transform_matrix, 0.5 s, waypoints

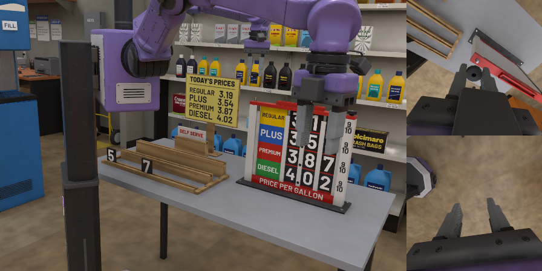R 231 -777 391, 0 0 -100, 30 -95 0, 47. L 540 -46 439, 0 0 -100, 82 -58 0, 29. Base. Camera -195 -1252 558, 39 88 -26, 92 -39 4
right matrix: 0.954 0.300 0.002 0.231 0.300 -0.954 0.000 -0.777 0.002 0.001 -1.000 0.391; gripper: 0.047
left matrix: 0.578 0.816 -0.005 0.540 0.816 -0.578 0.002 -0.046 -0.002 -0.005 -1.000 0.439; gripper: 0.029
base: 0.000 0.000 0.000

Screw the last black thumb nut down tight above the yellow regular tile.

right matrix: 0.954 0.300 0.002 0.231 0.300 -0.954 0.001 -0.777 0.002 0.000 -1.000 0.391
left matrix: 0.234 0.972 0.000 0.540 0.972 -0.234 -0.001 -0.068 -0.001 0.000 -1.000 0.413; gripper: 0.019
